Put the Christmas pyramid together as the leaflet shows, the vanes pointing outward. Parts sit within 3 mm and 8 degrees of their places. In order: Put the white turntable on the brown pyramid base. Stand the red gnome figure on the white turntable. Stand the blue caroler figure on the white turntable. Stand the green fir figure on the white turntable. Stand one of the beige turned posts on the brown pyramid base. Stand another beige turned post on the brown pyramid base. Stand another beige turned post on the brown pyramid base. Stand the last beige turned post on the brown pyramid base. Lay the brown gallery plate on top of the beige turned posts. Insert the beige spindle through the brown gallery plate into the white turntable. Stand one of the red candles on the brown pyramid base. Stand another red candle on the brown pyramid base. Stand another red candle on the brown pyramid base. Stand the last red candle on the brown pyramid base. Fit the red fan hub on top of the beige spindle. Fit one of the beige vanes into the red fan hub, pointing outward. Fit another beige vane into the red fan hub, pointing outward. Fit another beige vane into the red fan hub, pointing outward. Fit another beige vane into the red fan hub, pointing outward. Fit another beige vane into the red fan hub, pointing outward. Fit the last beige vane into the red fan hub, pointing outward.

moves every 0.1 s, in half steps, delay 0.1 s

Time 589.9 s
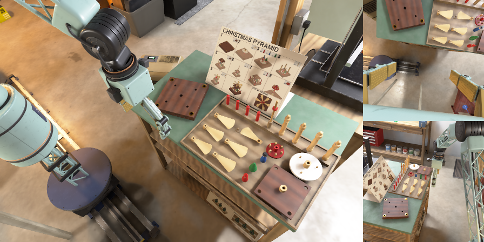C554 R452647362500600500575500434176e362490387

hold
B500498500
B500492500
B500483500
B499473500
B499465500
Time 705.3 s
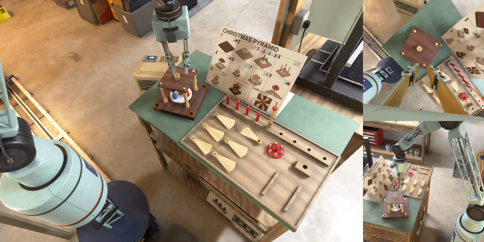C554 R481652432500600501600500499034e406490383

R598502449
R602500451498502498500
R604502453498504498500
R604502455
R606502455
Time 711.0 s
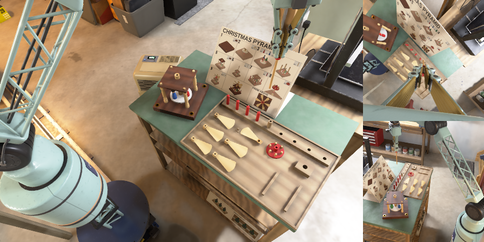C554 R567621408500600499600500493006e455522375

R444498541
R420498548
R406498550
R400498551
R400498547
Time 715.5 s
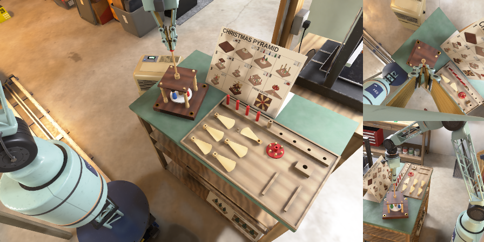C554 R473634450500600501600500493006e395487386

R500528500
R502550500
R500566500
R500574502
R500570502
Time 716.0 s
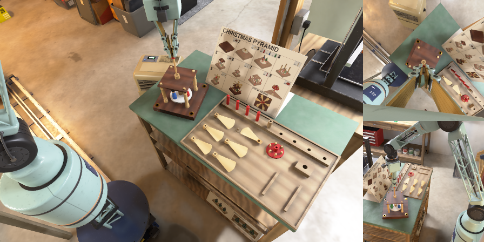C554 R473645450499600501600501493006e399489389

R500556500
R500540498
R498526498
R500522500
R500522500
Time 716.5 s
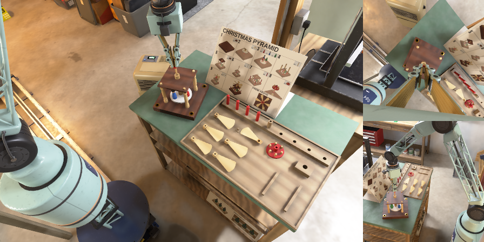C554 R473657450500600501600500493006e405493394

R500524500
R500526500
R500526500
R500522500
R500514500
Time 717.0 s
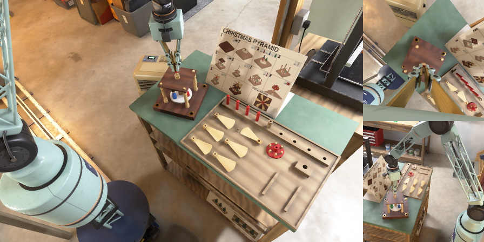C554 R473664450500600501600501493006e408496397

R500506500
hold
hold
R500502500500500500513
hold
hold
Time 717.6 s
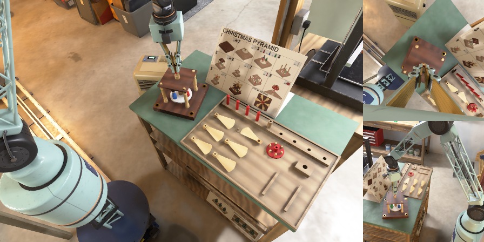C554 R473665450500600501600500493006e409496397

hold
hold
hold
R500492500
R500480500
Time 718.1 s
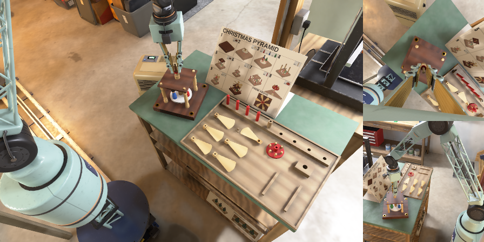C554 R473665450500600501600500493019e409496397

R500460500
R500438500
R510430498
R524438491
R549466484498496502518
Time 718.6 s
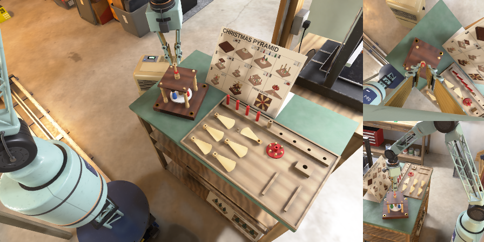C554 R475650449501600501600500493019e403491391

R575494475498494502500
R593520470498494500500
R599538467500494500500
R597544468500494498500
R595548466500494496500
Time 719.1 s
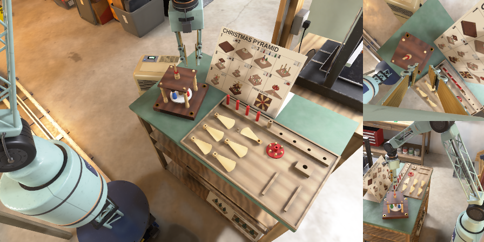C554 R495653443498600501600502498037e415497391

R593552468500494496500
R591554468500494496500
R589560470498496496500
R583566472500496496500
R577576474500496494500
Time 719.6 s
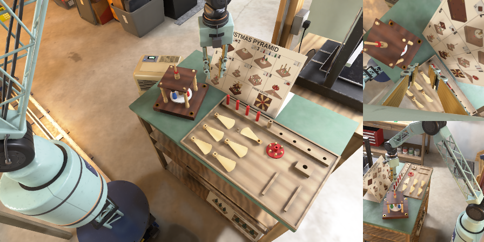C554 R518667435498600500600502503037e435510391

R565582477500496494500
R545580484
R530574491500498494500
R514558493
R504538498
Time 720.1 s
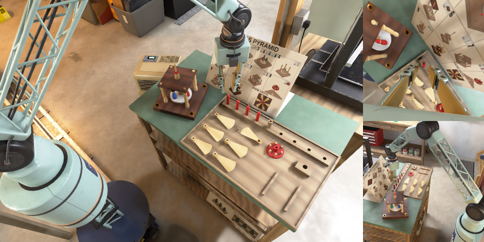C554 R531687430499600500600501506037e450524393

R500522498
R500508500500500498500
hold
hold
hold
R500510500
